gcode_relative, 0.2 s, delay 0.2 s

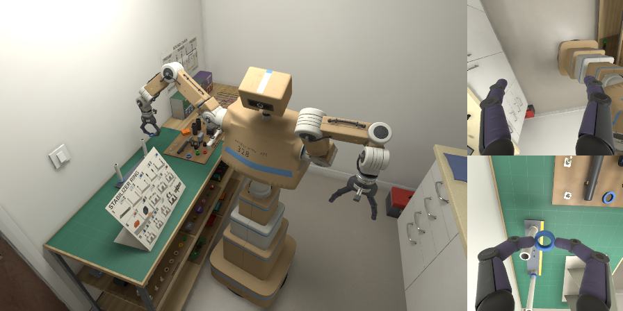R 89 -702 172, 0 0 -100, -20 98 0, 29, tips 0 -24 130, 0 21 130. L 222 454 384, 0 0 -100, 0 -100 0, 126, tips 0 75 146, 0 -74 147. Base. Camera 988 417 1164, -65 -39 -65, -52 85 1

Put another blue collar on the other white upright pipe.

T1 G91 G1 X17.8 Y-8.0 Z6.0 A-0.1 B0.0 C-14.8 S13.6
